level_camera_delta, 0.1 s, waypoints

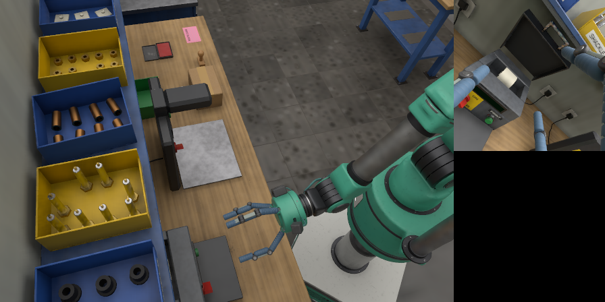R 51 884 315, -93 17 -33, -16 -99 -5, 128. Camera 1234, 4 84 55, 100 -5 0

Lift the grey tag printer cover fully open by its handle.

done
